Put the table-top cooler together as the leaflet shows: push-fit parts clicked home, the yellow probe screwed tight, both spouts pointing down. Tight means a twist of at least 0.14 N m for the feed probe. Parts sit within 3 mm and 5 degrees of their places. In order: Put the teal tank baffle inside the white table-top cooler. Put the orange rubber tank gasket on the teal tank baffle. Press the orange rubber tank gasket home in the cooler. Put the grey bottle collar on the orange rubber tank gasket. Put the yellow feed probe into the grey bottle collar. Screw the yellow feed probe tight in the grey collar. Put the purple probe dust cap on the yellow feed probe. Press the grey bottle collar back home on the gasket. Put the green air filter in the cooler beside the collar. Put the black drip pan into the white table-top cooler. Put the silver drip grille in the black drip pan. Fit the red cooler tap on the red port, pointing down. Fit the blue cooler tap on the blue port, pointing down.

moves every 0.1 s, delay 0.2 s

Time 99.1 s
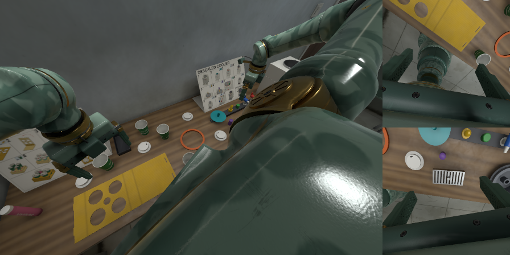C553 R574612390500600499560500580110e592516333 L443586288500600499560501580110e399534231

hold
L497499494
L491499485
R500499499 L485499475
L480500466
L476500461e480503459
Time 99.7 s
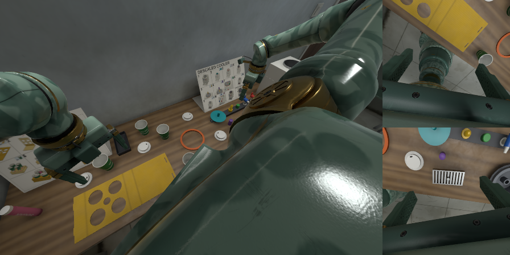C553 R574612390500600499560501580110e592516333 L440586282500600500560500580110e395533225

L474499458e481505454
L474499457e484502451
L474499456e488500449
L474499456e491501446
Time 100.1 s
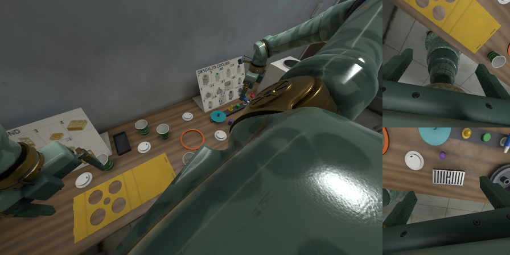C553 R574612390500600499560501580110e592516333 L429586265500600500560500580110e387534205

L474500456e495504445
L474500456e500505446
L473499457
L473499457
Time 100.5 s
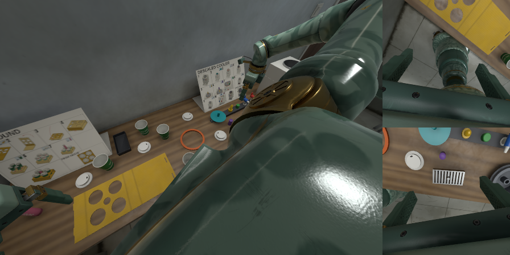C553 R574612390500600499560501580110e592516333 L418585246500600500560500580110e385536181

L474499456
L474499456
L473499456
L473500457
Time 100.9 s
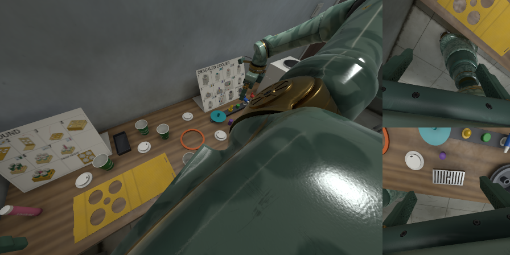C553 R574612390500600499560501580110e592516333 L406585227500600500560500580110e391537156

L473499457
L473499457
L474499458500500501500
L476499462
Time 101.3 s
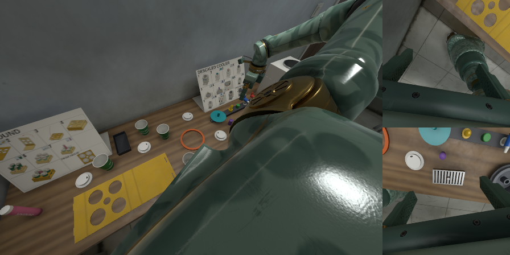C553 R574612390500600499560501580110e592516333 L395585208501600500560500580110e403537137

L480499468
L484500475
L488500482
L493500489
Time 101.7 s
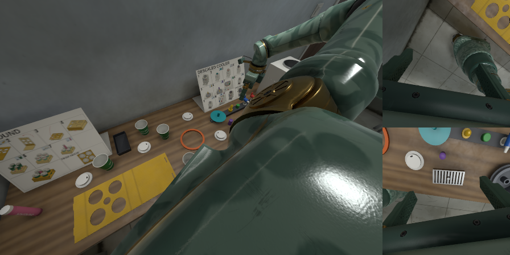C553 R574612390500600499560500580110e592516333 L386584194500600500560500580110e413536127

hold
hold
hold
hold
hold
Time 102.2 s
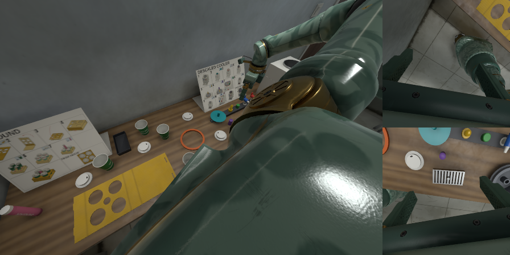C553 R574612390500600499560500580110e592516333 L384584191500600500560500580110e414536125

R498500500500500501500
R495500500500499502500
R491499500501498504500
R487499500501497506500e500499500
R483498500502497508500e499497500
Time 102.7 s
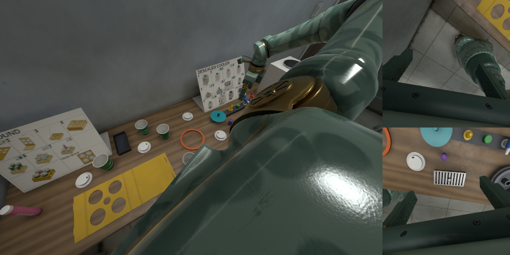C553 R572612390497600500559502581110e593516333 L384584191500600500560500580110e414536125

R478498502503496511500e499497500
R474496503503496513500e500498499
R472494503504496513500e500498499
R470492505506496514500e500498499
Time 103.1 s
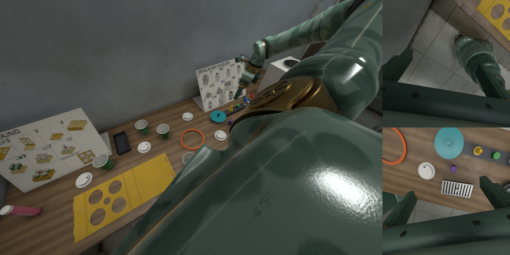C553 R562611391482598503554508584110e592515333 L384585191500600500560500580110e414536125

R468490507508497516500e501498498
R468487509509498516500e501497498
R469485511510499516500e500497499
R471483514511500515500e499496499
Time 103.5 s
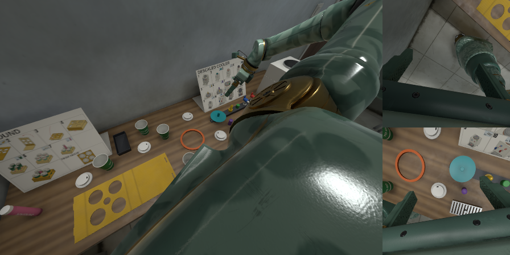C553 R549607394460591512548509587110e592514333 L384585191500600500560500580110e414536125

R473481516513502514500e500498499
R478480518513504513500e501498498
R484481520513507510500e501498498
R490483521513509508500e501497497
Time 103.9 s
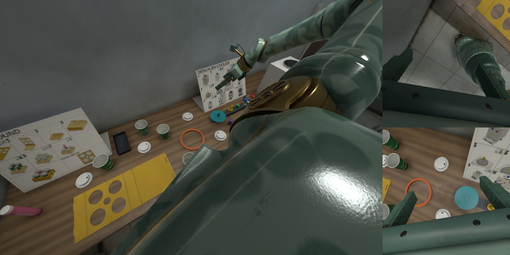C553 R537600401444578528549504587110e592513332 L384585191500600500560500580110e414536125

R497484522513511505500e501497497
R507486523513513501500e501497497
R516489522512515496500e502497496
R523495518509516493500e502498497
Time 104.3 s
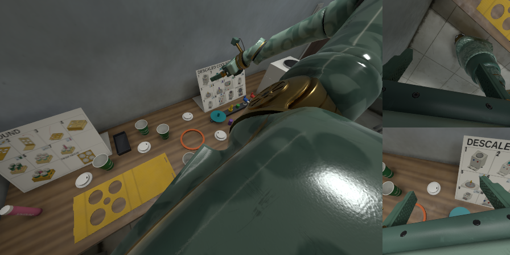C553 R536593411445566551562491578110e592511331 L384584191500600500560500580110e414536125

R528500513505516490500e502498497
R531505505501515488500e501497497
R534511497496514485500e501497497
R534513490492512484500e501497497
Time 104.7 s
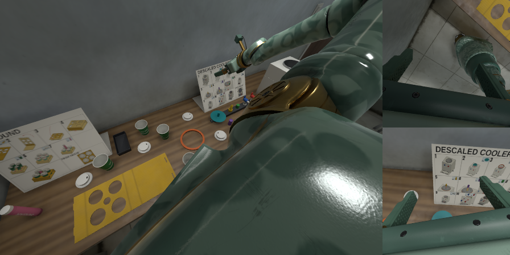C553 R547593416469568567575475561110e592510330 L384585191500600500560500580110e414536125

R532514482488510484500e501497497
R529516474484507485500e501496497
R524516468481504486500e500496498
R519515463479502488500e500497498
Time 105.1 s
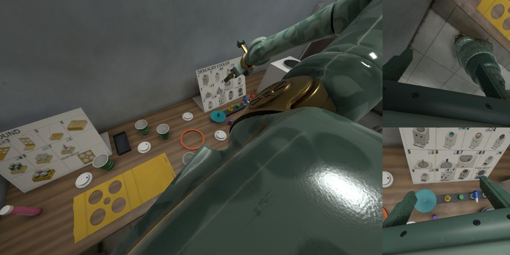C553 R561599409495582557576466555110e593509328 L384585191500600500560500580110e414536125

R513514458478500490500e501498497
R508511456477497493500e501499498
R505506459477495496500e500498498
R509495477482496497500e499498500
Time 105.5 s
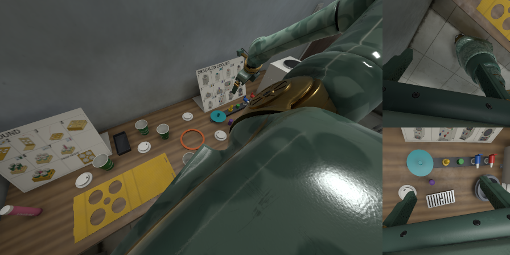C553 R568605391509596528571474566110e594507327 L384585191500600500560500580110e414536125

R513485499488497499500e497497502
R513480509491497501500e497496502
R509480509493496502500e497497501
R506481507495496503500e498497500
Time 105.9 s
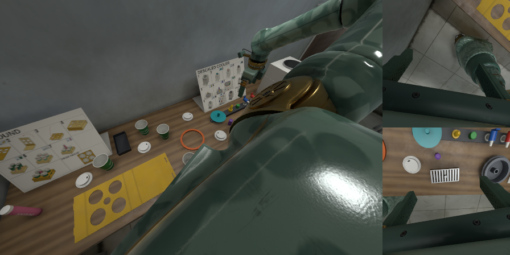C553 R572600387509599508566488574110e593506327 L384585191500600500560500580110e414536125

R503483506496496504500e498497500
R502485505497496504500e498497501
R500488504498497503500e499498500
R500491503498498503500e499499500
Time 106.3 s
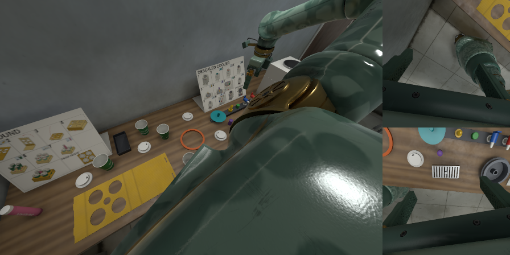C553 R574592390503600501562497579110e592505327 L384585191500600500560500580110e414536125

R500494502
R500497501500499501500
hold
R500499500500500500500
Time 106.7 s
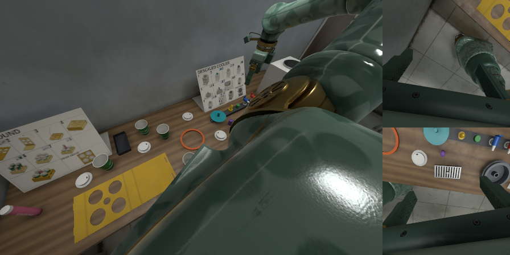C553 R574590391500600500560500580110e592504327 L384584191500600500560500580110e414536125

R500499500
hold
B500499500
B499496499
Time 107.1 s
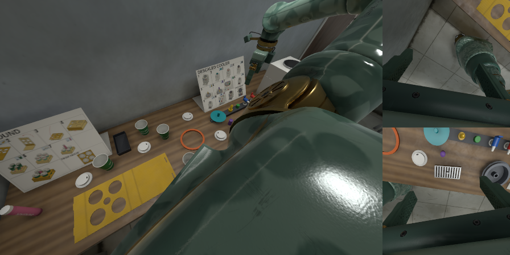C553 R574589391500600500560500580110e592504327 L384584191500600500560500580110e414536125

B499492497
B498488496
B497483494
L501499500 B496478493
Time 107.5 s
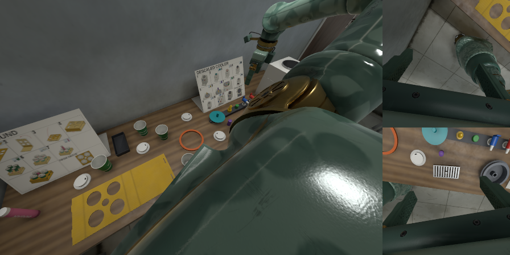C553 R574589391500600500560500580110e592504327 L384585191500600500560500580110e414536126

B496474492
B495471490
B494467489
B493464488
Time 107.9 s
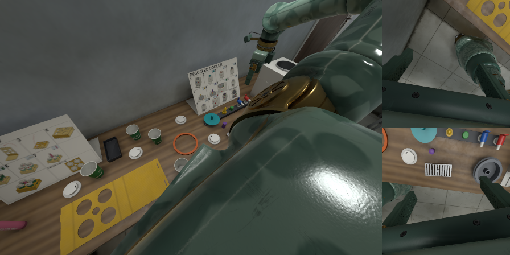C553 R574589391500600500560500580110e592504327 L384584191500600500560500580110e414536125

B493461487
B493459486
B492457486
B492455485
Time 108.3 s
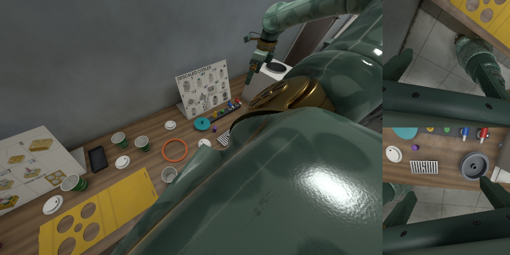C553 R574589391500600500560500580110e592504327 L384584191500600500560500580110e414536125

B492454485
B491453484
B491453485
B492452484
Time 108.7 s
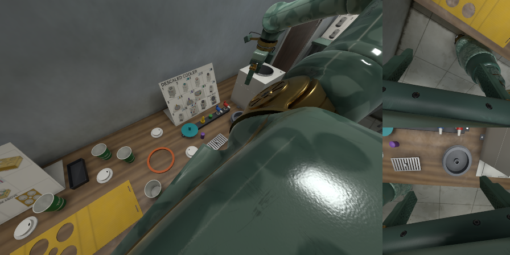C553 R574590390500600499560500580110e592504327 L384584191500600500560500580110e414536125

B492454485
B492455485
B492456485
B493459486
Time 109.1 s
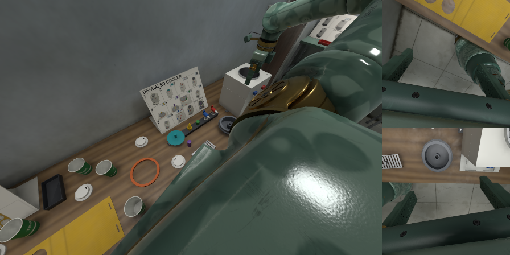C553 R574589391500600500560500580110e592504327 L384584191500600500560500580110e414536125

B493461487
B493463488
B494467489
B495470490
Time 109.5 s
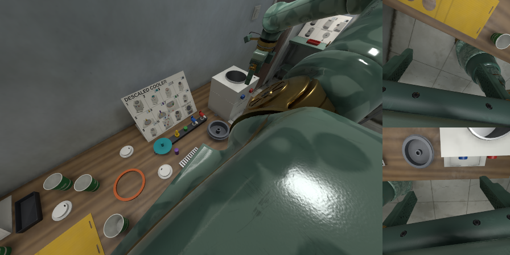C553 R574589391500600499560500580110e592504327 L384584191500600500560500580110e414536125

B496474492
B496478493
B497482494
B498486495
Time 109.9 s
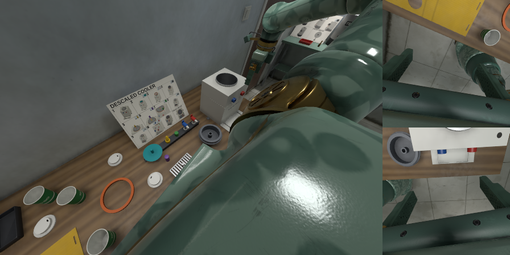C553 R574590390500600499560500580110e592504327 L384584191500600500560500580110e414536125

B498491497
hold
hold
hold
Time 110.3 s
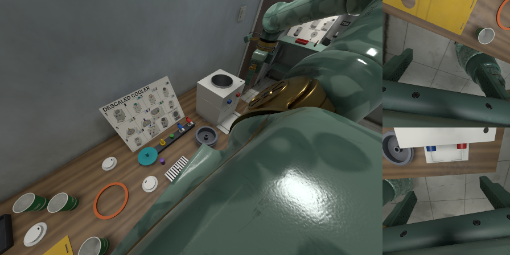C553 R574590390500600499560500580110e592504327 L384584191500600500560500580110e414536125

hold
hold
hold
hold
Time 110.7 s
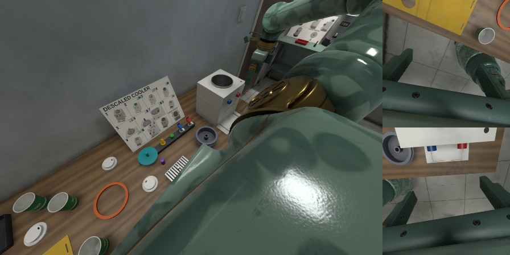C553 R574589391500600500560500580110e592504327 L384584191500600500560500580110e414536125

hold
R500503500e499503500 L500504500e500501500
R500511500e498510501 L500511500e500505500
R500518500e498517501 L500518500e500510500
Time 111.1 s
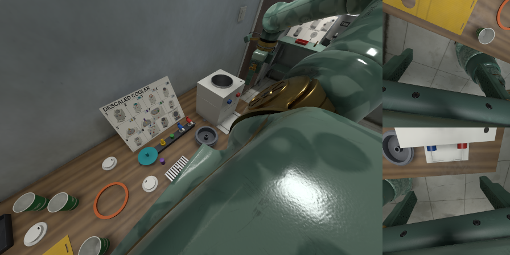C553 R574589391500600500560500580110e592504327 L384585191500600500560500580110e414535125

R500521500e498520501 L500521500e501510500
R500520500e498519500 L500520500e501507500
R500514500e498514499 L500514500e502499500
R501505499e499507499 Le503488501
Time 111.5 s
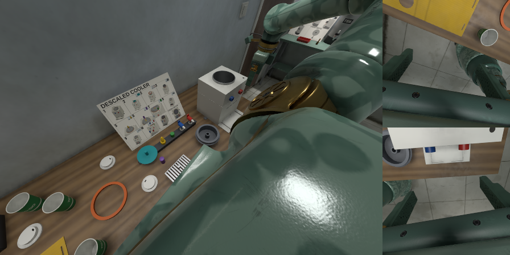C553 R575590389500600500560500580110e593504326 L386585190500600500560500580110e416531124

L501500500
hold
hold
hold
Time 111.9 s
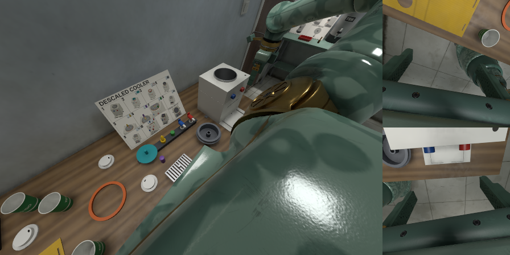C553 R576589389500600500560500580110e593503325 L387584189500600500560500580110e417525124

R495508494500500500495
R490517487500501500486
R484525480
R478530474500501500490
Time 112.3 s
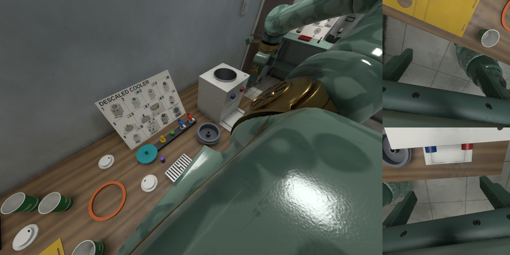C553 R574593386500600500560500580096e593503325 L387584189500600500560500580110e417526124

R474532472500501500500
R472532471500501500489
R469532471500502501500
R467530471500502501490
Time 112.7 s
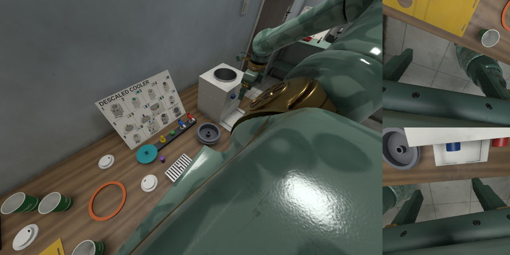C553 R563606374501600500562500579075e591503327 L387584189500600500560500580110e417526124

R465528471
R463526473499501500489e492519520
R461525474499502500500e494527520
R460523475500502501490e492532520
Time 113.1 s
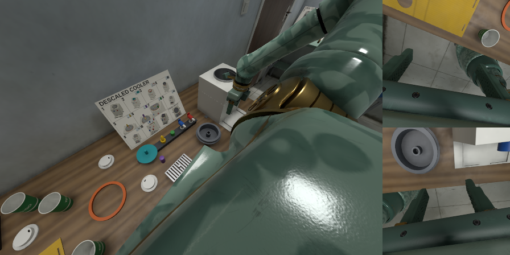C553 R548619362501600499563500577054e587509335 L387584189500600500560500580110e417526124

R459522475500502501500e493538519
R457520476500502500500
R456518478500502500500
R455517478
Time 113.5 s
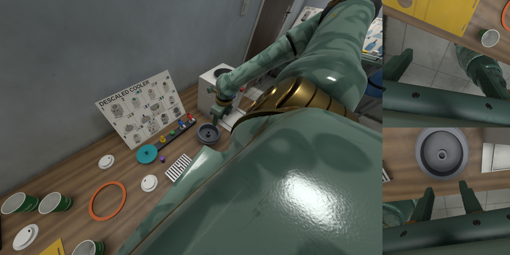C553 R530629351500600500565500576044e584526344 L387584189500600500560500580110e417526124

R454516479500502500500
R453514481500502500497
R452513481
R452512482500501501500
